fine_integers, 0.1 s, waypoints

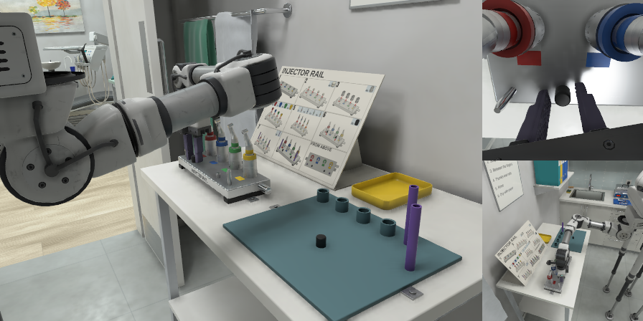R 664 352 45, 0 0 -100, 12 -99 0, 31. Base. Camera 155 -544 370, 57 76 -32, 79 -61 -5
66379,35236,4451,-31328,-1822,-18,3056,0,0,0

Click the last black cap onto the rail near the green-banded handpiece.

66393,34956,6551,-31358,-1666,13,3056,-40,-37,-4
